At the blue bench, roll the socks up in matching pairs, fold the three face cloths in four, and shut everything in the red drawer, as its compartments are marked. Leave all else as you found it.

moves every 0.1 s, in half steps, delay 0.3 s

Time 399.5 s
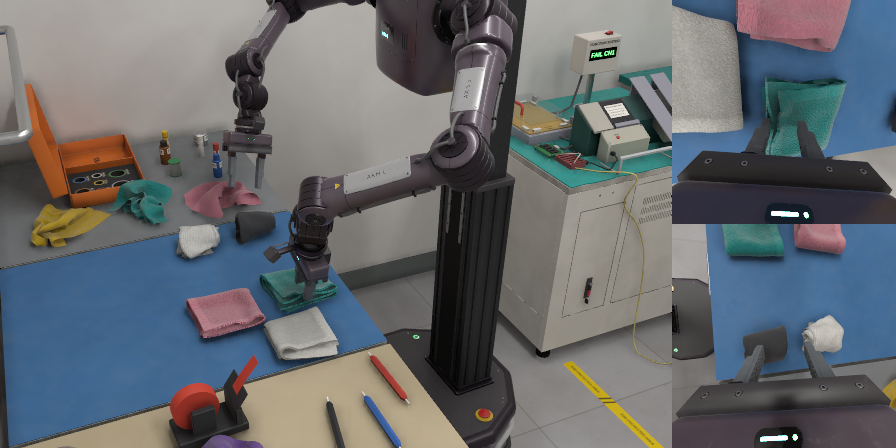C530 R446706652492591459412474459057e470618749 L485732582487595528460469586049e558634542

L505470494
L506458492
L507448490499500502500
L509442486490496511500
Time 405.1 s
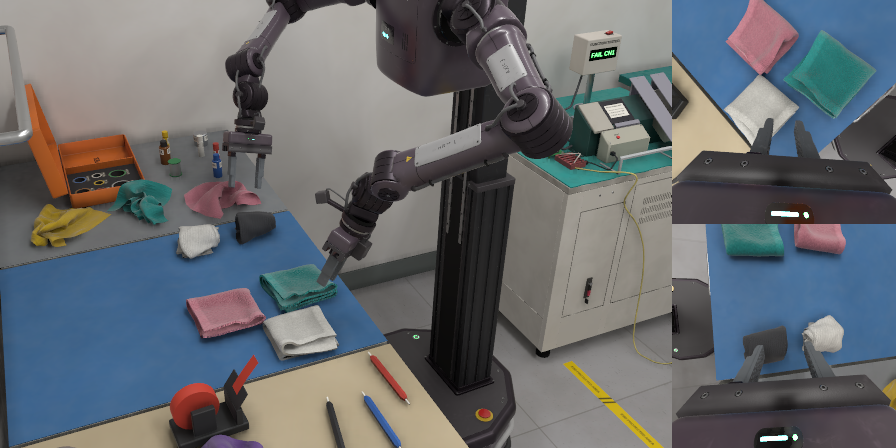C530 R446706652492591459412474459057e470618749 L498714565456590498547525585030e586613532

B499500500
B493502500
B481506500
B468510500
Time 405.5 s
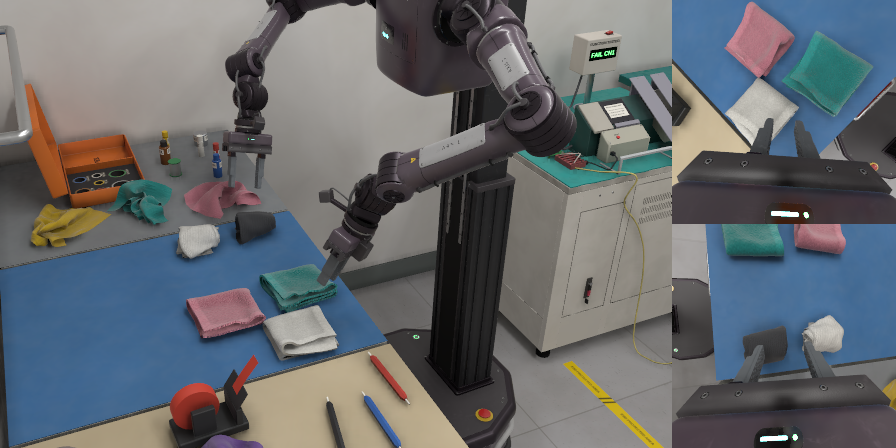C530 R446706652492591459412474459057e470618749 L497714565455589498547526584030e586613532

B457513499
L513496502 B449516499
B444518500
B442518500
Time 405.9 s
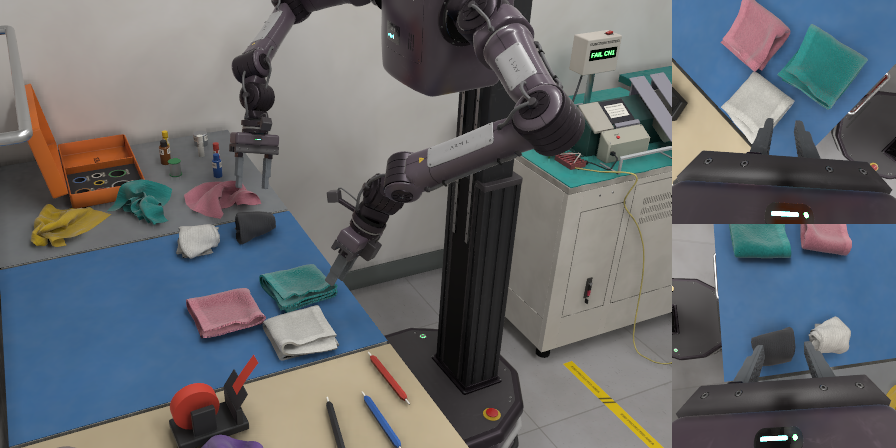C530 R456706653493591459412475460057e484618752 L507714567455589498547526584030e600613533

B445517499
B450515499
B458513500
B469510500
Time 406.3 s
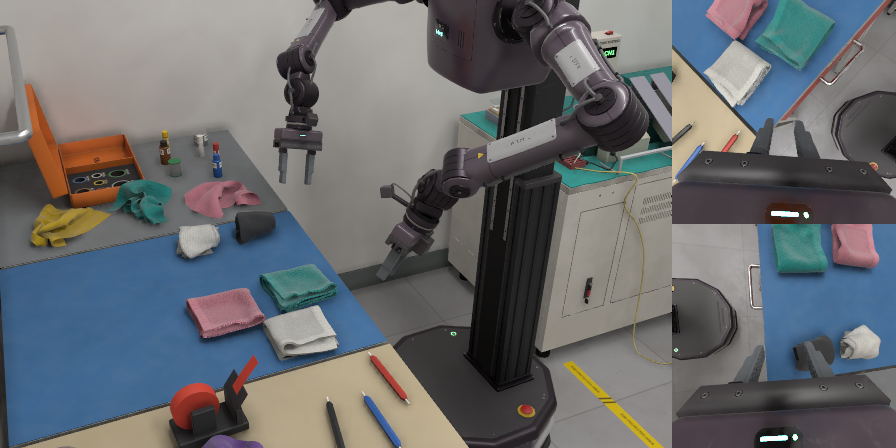C530 R483705657492591459412474460057e510618755 L534714570455589498547526584030e625613537

B481506500
hold
hold
hold
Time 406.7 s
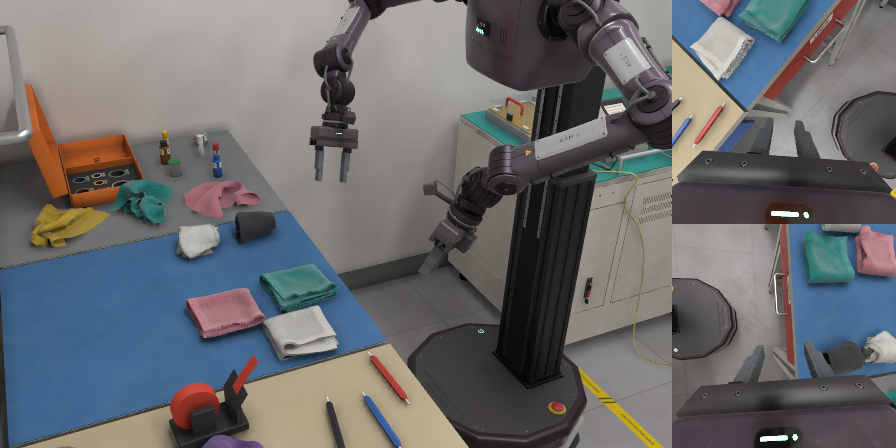C530 R500705659492591459412474460057e523618756 L551714573454589498547526584030e638613539

hold
hold
hold
hold
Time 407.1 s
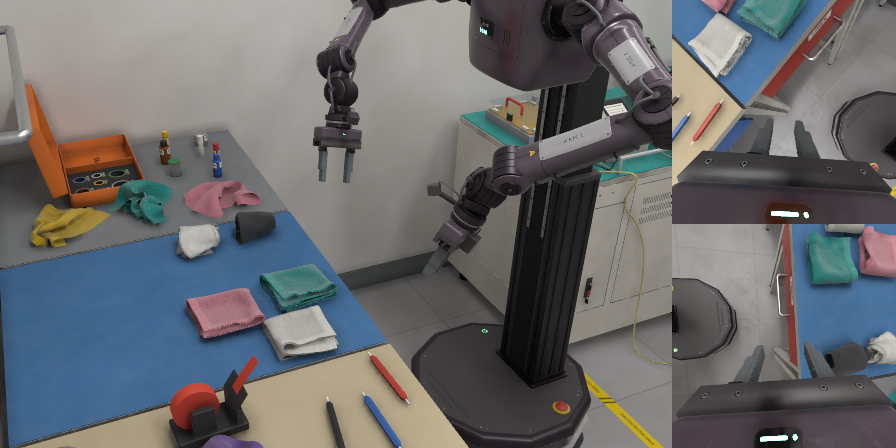C530 R500706659493591459412475460057e525618757 L550715573455589498548525584030e640613539

hold
hold
hold
L491510518491508505500
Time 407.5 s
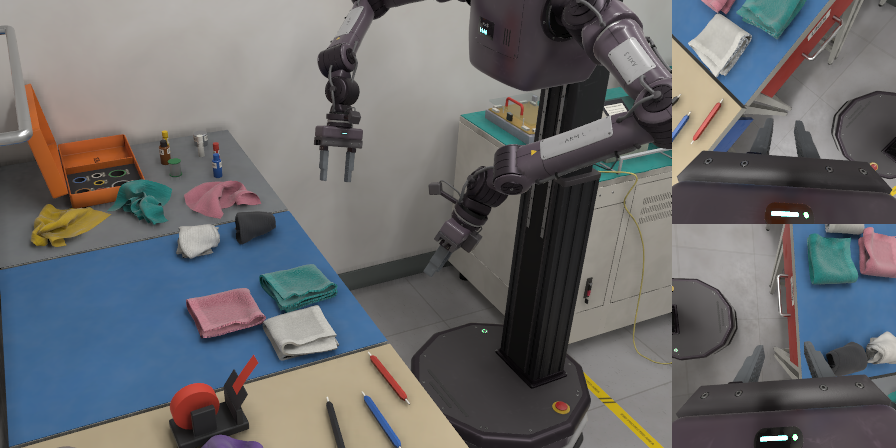C530 R501706660492591459412474460057e525618757 L552714573455589498548526584030e640613539

L483522536482516509500
L477532549480518510500
L470536554479516512500
L467538560479516512500
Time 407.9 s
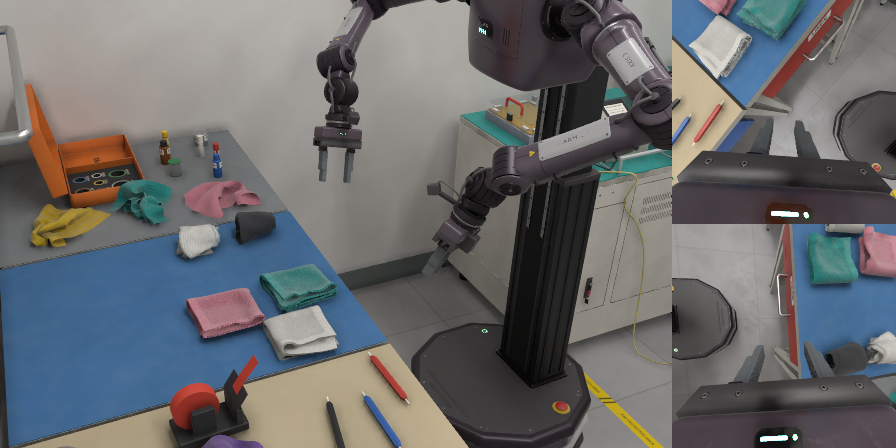C530 R501706659492591459412474460057e525618757 L550716576453588496550531581030e638617540

L466542563480518510500
L465544565480518510500e435562536
L465544565479518512500e430558540
L465544561479518512500
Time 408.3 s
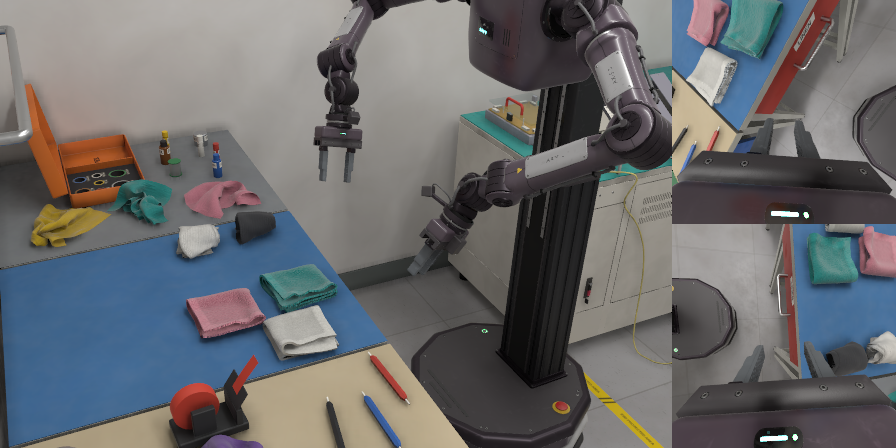C530 R501706660492591459412474460057e525618757 L543724588445583490557547568030e628630545

L467544555480516510500
L465546552482512509500
L459550549485510508500
L452554546486508507500
